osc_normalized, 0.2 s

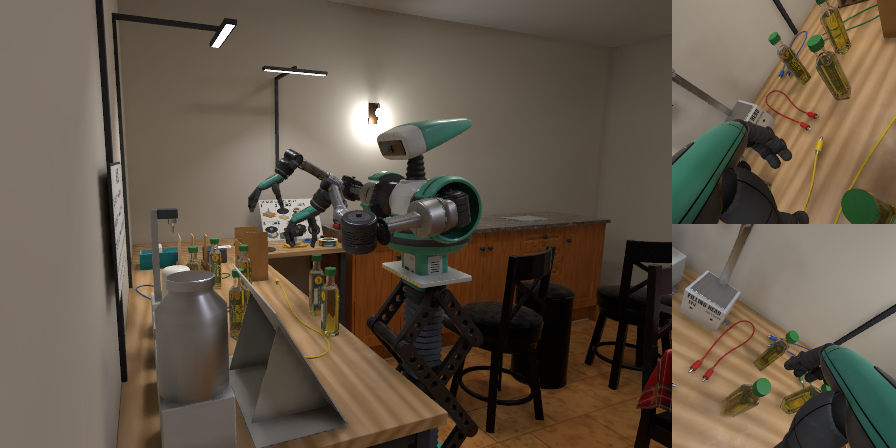R 439 -381 358, 1 0 -100, 100 -5 1, 96, tips 15 -12 123, 21 106 124, 4 106 125, -13 107 122, -28 104 102. L 364 -139 263, 0 0 -100, -87 49 0, 54, tips 15 -13 125, 24 -81 125, 6 -81 125, -10 -41 66, -22 -40 59. Base. Camera 741 1288 547, -32 -93 -15, -94 33 1

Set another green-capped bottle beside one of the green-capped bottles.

[0.000, 0.000, 0.000, 0.000, 0.000, 0.000, -1.00, 0.000, 0.000, 0.000, 0.000, 0.000, 0.000, 0.000, 0.000, 0.000, 0.000, 0.000, 0.000, 0.000, 0.000, 0.000, 0.255, 0.109, 0.000, 0.002, 0.003, 0.018, -0.13, 0.000, 0.000, 0.000, 0.000, 0.000, 0.000, 0.000, 0.000, 0.000, 0.000, 0.000, 0.000, 0.000, 0.000, 0.000, 0.000, 0.000, 0.000]
